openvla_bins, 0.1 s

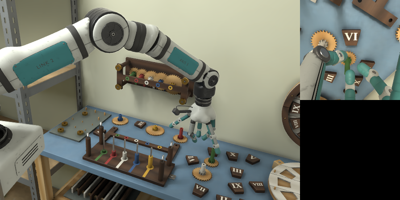R 189 145 1045, -2 89 45, 74 -29 61, 26, tips 0 -21 146, 112 -36 130, 13 17 147, -12 17 146, -113 -37 129. Base. Camera 688, 6 -90 -43

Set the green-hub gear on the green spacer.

141 132 130 128 127 127 42 128 128 128 128 128 128 128 128 128 128 128 128 128 128 128 128 128 128
